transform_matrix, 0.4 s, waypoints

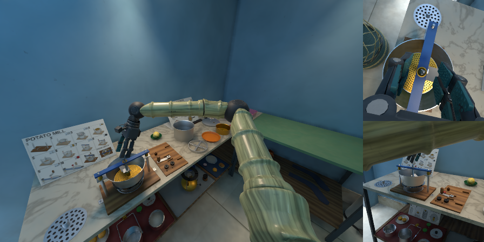R 710 -40 251, -8 47 -88, 99 16 0, 49. Camera 129 -47 675, 77 -46 -45, -51 -86 0
matrix: -0.142 0.986 -0.083 0.710 0.866 0.165 0.473 -0.040 0.480 -0.005 -0.877 0.251; gripper: 0.049

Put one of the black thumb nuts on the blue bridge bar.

matrix: 0.082 0.997 0.012 0.709 0.964 -0.082 0.252 -0.175 0.252 -0.009 -0.968 0.241
